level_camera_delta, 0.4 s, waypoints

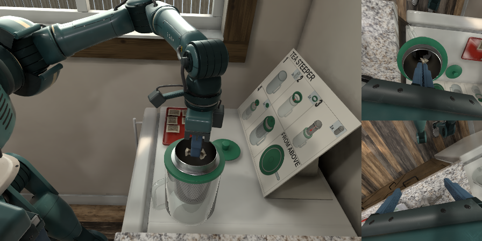R -179 342 100, 0 100 0, 29 0 96, 110. L 47 389 408, -1 100 -1, 13 1 99, 2. Base. Camera 592, 2 61 80, 100 -4 0

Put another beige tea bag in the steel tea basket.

R500500500 L500539501499499499524 B500500500
